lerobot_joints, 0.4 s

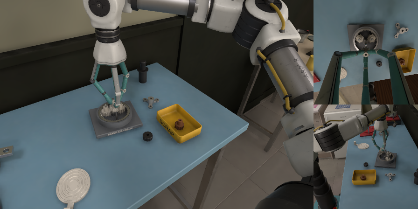R joints 116 23 -102 78 -69 93 -1, 563 -22 102, 0 0 -100, -59 -81 0, 10, tips 0 -11 198, 10 6 198, -10 6 199. Torso joints 329. Camera 56 133 521, 66 -40 -63, -49 -87 4
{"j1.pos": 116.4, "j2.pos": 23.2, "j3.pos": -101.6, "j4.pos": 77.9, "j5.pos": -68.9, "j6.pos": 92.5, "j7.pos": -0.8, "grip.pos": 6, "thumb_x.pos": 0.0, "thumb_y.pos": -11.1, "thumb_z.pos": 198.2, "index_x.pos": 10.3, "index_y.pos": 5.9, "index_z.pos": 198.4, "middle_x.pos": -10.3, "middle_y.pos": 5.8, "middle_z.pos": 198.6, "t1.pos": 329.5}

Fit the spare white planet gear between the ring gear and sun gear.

{"j1.pos": 115.7, "j2.pos": 23.2, "j3.pos": -101.9, "j4.pos": 78.2, "j5.pos": -69.3, "j6.pos": 91.8, "j7.pos": -0.6, "grip.pos": 0, "thumb_x.pos": 0.0, "thumb_y.pos": 0.6, "thumb_z.pos": 194.3, "index_x.pos": -6.5, "index_y.pos": -2.3, "index_z.pos": 191.5, "middle_x.pos": 7.7, "middle_y.pos": -4.2, "middle_z.pos": 190.7, "t1.pos": 329.5}
